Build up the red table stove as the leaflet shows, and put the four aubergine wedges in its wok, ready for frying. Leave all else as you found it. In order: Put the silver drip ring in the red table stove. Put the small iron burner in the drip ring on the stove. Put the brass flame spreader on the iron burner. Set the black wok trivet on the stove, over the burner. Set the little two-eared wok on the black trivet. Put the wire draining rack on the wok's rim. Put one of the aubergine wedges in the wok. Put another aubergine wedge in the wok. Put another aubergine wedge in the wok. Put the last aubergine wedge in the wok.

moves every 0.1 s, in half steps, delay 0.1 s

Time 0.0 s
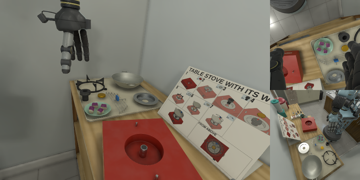C524 R442538383500600500489500599152t500408676i530590678m500590678r470590678e393410296

hold
B505500500
B519500500
B535500500
B544500500
B541500500
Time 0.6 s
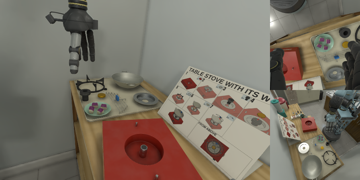C524 R451538384500600500489500599152t500408676i530590678m500590678r470590678e400410297

B529500500
hold
hold
hold
hold
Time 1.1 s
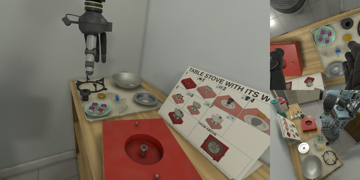C524 R460538385500600500489500599152t500408676i530590678m500590678r470590678e412410298

hold
hold
hold
Rt500496498i500504498m500504498r500504498
Rt500488492i500512493m500512493r500512493
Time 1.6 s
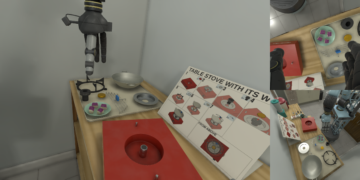C524 R461538385500600500489500599152t500408676i530590678m500590678r470590678e412410298

Rt500479485i500521487m500521487r500521487
Rt500477483i500521487m500521487r500521487
Rt500481486i500518488m500518488r500518488
Rt500489491
hold
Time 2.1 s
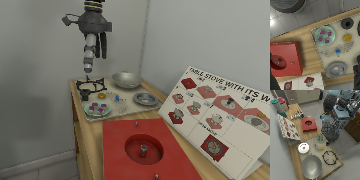C524 R461538385500600500489500599152t500383659i530615663m500615663r470615663e412410298

Ri500502498m500502498r500502498
Rt500503503i500499500m500499500r500499500
R507506507t500507506i500495502m500495502r500495502
R518512515500502500500t500510509i500491505m500491505r500491505
R536522531500504500500t500512509i500490507m500490507r500490507
R551532543500506500500t500512509i500489508m500489508r500489508
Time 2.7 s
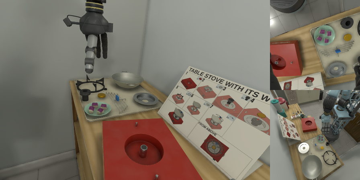C524 R462539386500600500489500599152t500386661i530613663m500613663r470613663e414411300

R565542557500508500500t500513509i500489508m500489508r500489508
R574548564502510500500t500511508i500488508m500488508r500488508
R580548567502510498500t500505504i500494504m500494504r500494504
R578548567502508498500t500505502i500495503m500495503r500495503
R578548569502508498500t500505502i500499501m500499501r500499501
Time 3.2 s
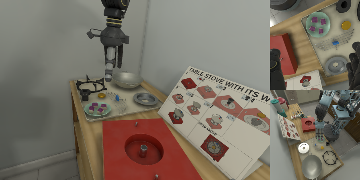C524 R478549400499600500497500600152t500401673i530598674m500598674r470598674e429423313

R580550569502508498500t500502501i500497502m500497502r500497502
R580550569502510498500
R578548569502510498500
R580548567502510498500
R580548569502508498500i500499500m500499500r500499500
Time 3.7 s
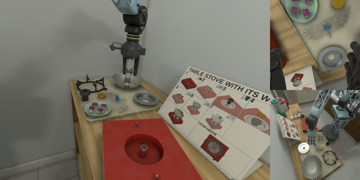C524 R498561417499600500505500600152t500404674i530595676m500595676r470595676e443442328

R578548569502508498500
R576548567503508496500
R571544560503508496500
R561538554502508498500
R549530543502506498500
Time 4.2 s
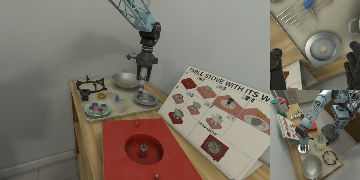C524 R517573433499600501512500599152t500404674i530594676m500594676r470594676e453469343

R534522531502504498500
R518510516
hold
hold
hold
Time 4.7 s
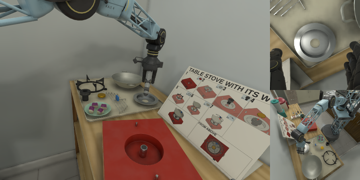C524 R525578440500600501515499599152t500404674i530594676m500594676r470594676e456485350

hold
R504512501
R506528503
R506554503
R504570503500500498500
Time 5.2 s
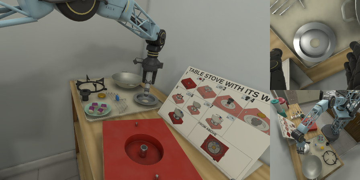C524 R526580440500600502515498599152t500404674i530594676m500594676r470594676e456486350

R502568500
R502558500
R502540500500500500500
R500530500
R500516500
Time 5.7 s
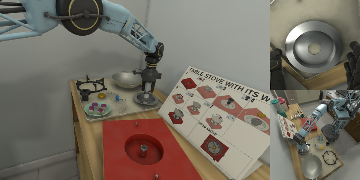C524 R527595441500600501515499599152t500404674i530594676m500594676r470594676e458495352

hold
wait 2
Rt500503501
Rt500506502i500497502m500497502r500497502
Rt500509501i500493502m500493502r500493502
Rt500510501i500490502m500490502r500490502
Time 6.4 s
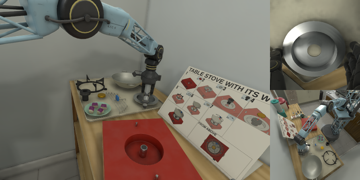C524 R527597441500600501515499599152t500408676i530593677m500593677r470593677e458496352

Ri500490501m500490501r500490501
Rt500499500i500490500m500500501r500490500
Rt500497500i500501500m500501501r500489500
Rr500489500
Rt500508503i500498501m500494501r500501501
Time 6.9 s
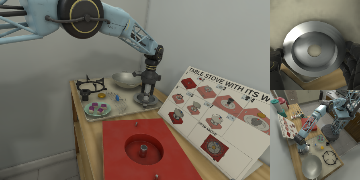C524 R527597441501600501515499599152t500409675i530583678m500588678r470578678e458496352

Rt500516505i500492502m500491502r500501502
R498496500t500521506i500489502m500489502r500497502
R498484500t500517505m500491502r500493502
R500466500m500490503
R500436498m500490503
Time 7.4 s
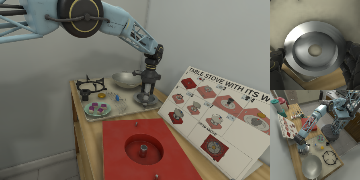C524 R526596441500600501515499599149t500413677i530581678m500586678r470579679e458495352

R501412496t500516504
R498396486
R498392469500502500500
R496408439500506500500e502396442
R491432414500506500500
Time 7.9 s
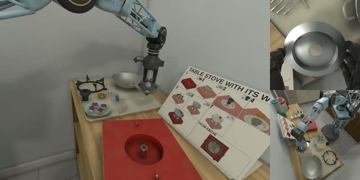C524 R526573437501600502516498599149t500413677i530581678m500586678r470579679e456481348

R490464394500508502500
R489486386500508502500
R489500382500508502500
R490504380498508502500
R488504379498508502500
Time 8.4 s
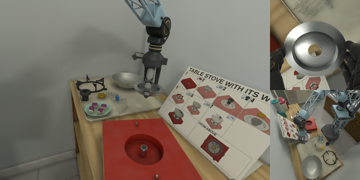C524 R523567410501600502522498597149t500413676i530581678m500586678r470579679e455455328

R488506379498508502500
R490504380500508500500
R490504380500508500500
R489504382500508502500
R488504379498508502500t500515504i500491502m500489503
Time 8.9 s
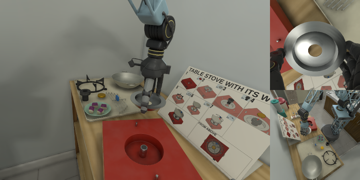C524 R520569380502600502529498596149t500413676i530581678m500586678r470579679e451439311

R490504380498508502500
R488506379500508502500
R490506380500510502500
R489506382500508500500
R488504392498508500500
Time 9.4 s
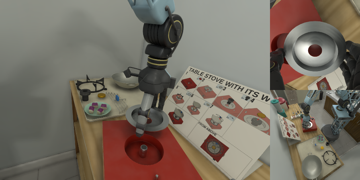C524 R517571350501600502536498593149t500413676i530581678m500585678r470579679e447428295

R490504404498506502500
R493502429498506502500
R496502451
R497500475
hold
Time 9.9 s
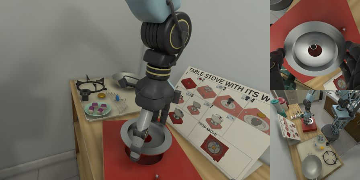C524 R515572331501600501540498592149t500413676i530581678m500585678r470579679e443423285

hold
hold
R500514502498500500500
R502528500
R502538502498500500500
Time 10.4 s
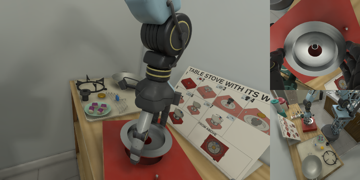C524 R515573330501600500540499592149t500413676i530581678m500585678r470579679e443423285

R502534500t500514504m500488503
R498528500
R498522500
R500512500
hold
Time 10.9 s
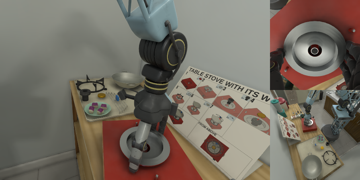C524 R515581331501600500540500592149t500413676i530581678m500585678r470579679e448427288

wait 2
Rt500507502i500496501m500494502r500498501
Rt500501500i500500501m500500501r500500501
Rt500499500i500501500m500501500r500501500
hold
Rt500499501i500501500m500501500r500501500
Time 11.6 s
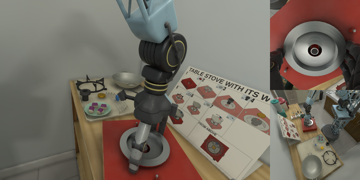C524 R515581331501600500540500592152t500411676i530582679m500587678r470580679e448428288

Rr500502500
Rt500496500i500507500m500505500r500508500
Rt500494498i500510499m500507498r500511498
Rt500496498i500508498m500504498r500509498
Rm500501499r500505498
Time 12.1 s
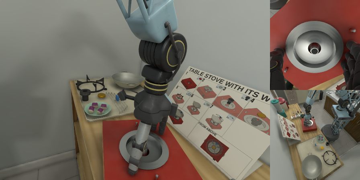C524 R515581331501600500540500592152t500407676i530589678m500592678r470588679e448427288

hold
hold
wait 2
R500486500t500506501i500498501m500499501r500498501
R496470501t500510501i500495501m500495501r500494501
R484456518t500512501i500492501m500492501r500491501
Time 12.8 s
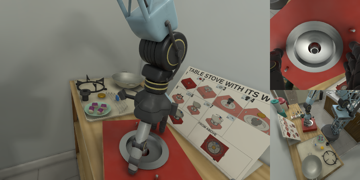C524 R515579331501600500540500592152t500409675i530592677m500592677r470592677e448427288

R467456538t500511500i500490501m500490501r500490501
R449470566t500509500i500490500m500490500r500490500
R435488580t500507500i500489500m500489500r500490500
R428500589t500505500i500489500m500489500r500489500
R425502591502500500500t500505500i500489500m500489500r500489500
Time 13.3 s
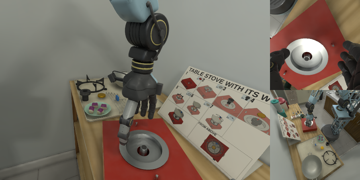C524 R504572344501600500540500592129t500423676i530575678m500575678r470575678e440422292

R426500589t500505500i500489500m500489500r500489500
R426500589t500506500i500489500m500489500r500489500
R426502589t500507500i500489500m500489500r500489500
R425502591502500500500t500508500i500489500m500489500r500489500
R426502589t500509500i500495500m500495500r500495500
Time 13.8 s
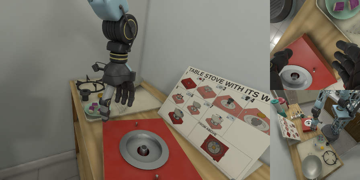C524 R485573367501600500540499591104t500431676i530559678m500559678r470558678e433421303

R428500589t500510500i500495500m500495500r500495500
R428502589502500500500t500510499i500496500m500495500r500496500
R428500589t500510499i500496500m500496500
R426502589t500504500i500496500m500496500r500496500
R426502589502500500500t500498500i500499500m500499500r500499500
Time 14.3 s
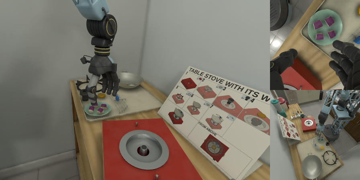C524 R467573389502600501541498591084t500444676i530552678m500551678r470551678e427423315

R426502589t500500501
R426500589t500502500i500499500m500499500r500499500
R426500589502498500500t500512500i500494500m500495500r500495500
R428502587t500501500i500501500m500501500r500501500
R435500578502500500500t500501500i500501500m500501500
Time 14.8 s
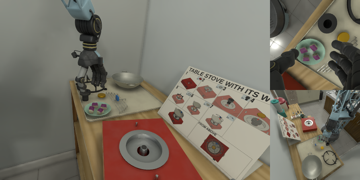C524 R449574412501600502540498592076t500449676i530548678m500548678r470548678e420427328

R443500567i500503500r500503500
R459500549502500500500m500501500
R473500533
R488500515
R496500503502500500500
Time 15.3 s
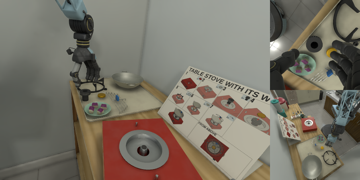C524 R438574426501600503540497591079t500448676i530550678m500550678r470550678e416430337

hold
hold
hold
R500510498
R501522494
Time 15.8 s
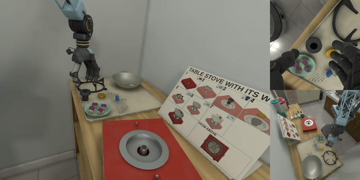C524 R438574426501600503540496591079t500448676i530550678m500550678r470550678e415430337

R501542496
R500554498
R500554500
R500546500
R500532500
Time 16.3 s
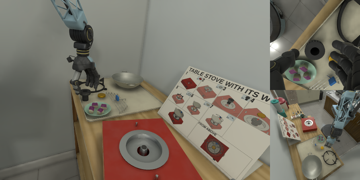C524 R438585425501600503540497591079t500448676i530550678m500550678r470550678e417435342

R500524498
R500512498
R500504498
hold
hold
Rt500503500i500496500m500496500r500497500
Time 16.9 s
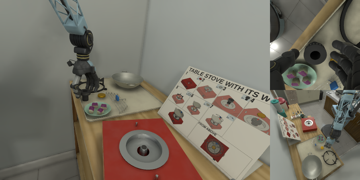C524 R438589425501600503540496591079t500448676i530550678m500550678r470550678e418438344

Rt500507500i500493500m500493500r500493500
Rt500510500i500490500m500490500r500490500
Rt500512500i500489500m500489500r500488500
Rt500512500i500488500m500488500r500488500
Rt500512500i500488500m500488500r500488500
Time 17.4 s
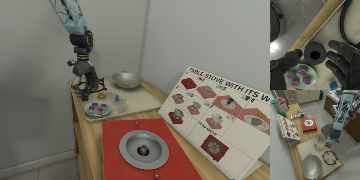C524 R438589425501600503540496591058t500458676i530539678m500539678r470539678e418438344

Ri500488500m500501500r500488500
Rt500500499i500488500r500488500
Rt500505498i500499499m500495498r500499499
Rt500514496i500498498m500487497r500497498
Rt500524493i500495497m500483497r500495497
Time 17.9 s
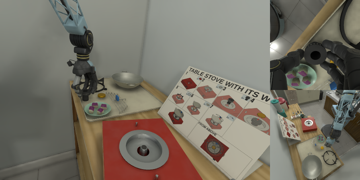C524 R438589425501600503540496591053t500462676i530527678m500539678r470526678e418437344

Rt500526492i500491497m500482496r500492497
R500490500i500490497m500480496r500493498
R500474500m500478496
R508456489
R522442471
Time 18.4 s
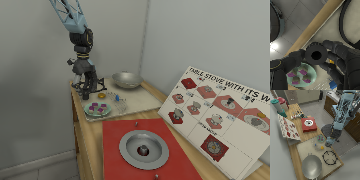C524 R438587425501600503540496591050t500466675i530526677m500539679r470523676e418437343

R543444447
R562456426
R572470411
R577478407500500500500
R577476407
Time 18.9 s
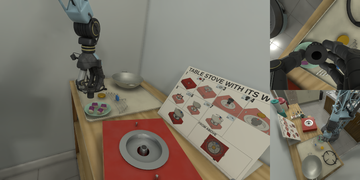C524 R451576409501600504540496591050t500466675i530526677m500539679r470523676e421428330

R577476407502500500500
R577476407
R575476405
R573478407
R575476407
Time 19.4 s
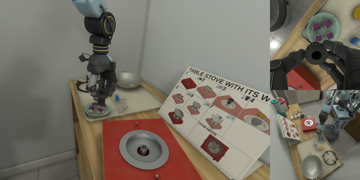C524 R470571385501600505540495591050t500466675i530526677m500539679r470523676e426421313

R577476407500500498500
R577476407
R575476407
R575478407
R577476407
